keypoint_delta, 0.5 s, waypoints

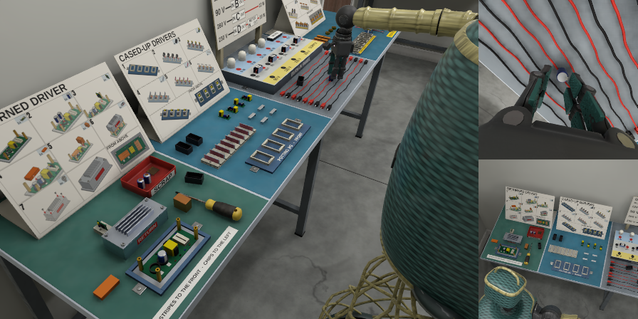R 427 686 1464, 0 100 0, -10 0 100, 34. Base. Camera 726, 2 62 78, 100 -3 0

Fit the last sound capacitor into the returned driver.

R498503498501500500501500500 B500500500
